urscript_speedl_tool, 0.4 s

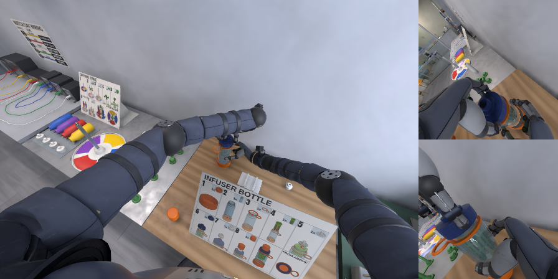R 90 658 491, -92 39 3, 4 0 100, 62, tips 15 7 124, 24 85 125, 6 84 126, -10 43 56, -22 42 51. L 82 558 489, 0 100 0, 84 0 -54, 63, tips 16 -9 124, 24 -88 126, 6 -87 125, -10 -40 64, -21 -39 58. Base. Camera 752, 0 75 66, 100 0 0

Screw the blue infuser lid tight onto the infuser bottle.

speedl(in_tool([0.000, 0.000, 0.000, 0.00, 0.00, 0.00]), a=5) # right
rq_move(129) # right
set_thumb([0.000, 0.000, 0.000]) # right
set_index([0.000, 0.000, 0.000]) # right
set_middle([0.000, 0.000, 0.000]) # right
set_ring([0.000, 0.000, 0.000]) # right
set_little([0.000, 0.000, 0.000]) # right
speedl(in_tool([0.000, -0.001, 0.002, 0.00, -0.01, 1.69]), a=5) # left
rq_move(129) # left
set_thumb([0.000, -0.006, -0.001]) # left
set_index([-0.001, 0.008, -0.001]) # left
set_middle([-0.001, 0.007, -0.001]) # left
set_ring([0.000, 0.000, -0.007]) # left
set_little([0.001, -0.002, -0.006]) # left
set_base([0.000, 0.000, 0.000])
